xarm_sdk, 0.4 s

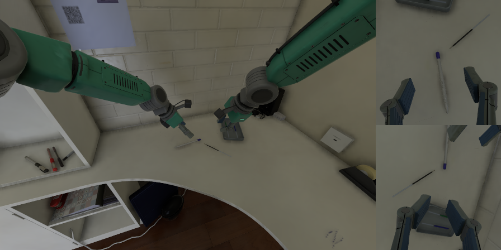R 518 -234 156, 42 17 -89, 90 5 43, 26. L 585 -106 96, 13 -55 -83, -97 -23 0, 72. Base. Camera 128 -19 498, 76 -15 -63, -20 -98 0
right.set_servo_cartesian([517.7, -234.0, 156.1, 154.3, -7.8, 96.8])
right.set_gripper_position(191)
left.set_servo_cartesian([585.2, -106.0, 96.3, 179.9, -34.1, -76.6])
left.set_gripper_position(525)
base.move(0.0, 0.0, 0.0)

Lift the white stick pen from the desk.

right.set_servo_cartesian([517.6, -234.0, 156.2, 154.3, -7.8, 96.8])
left.set_servo_cartesian([582.9, -90.4, 52.9, 179.9, -29.5, -77.4])
left.set_gripper_position(233)
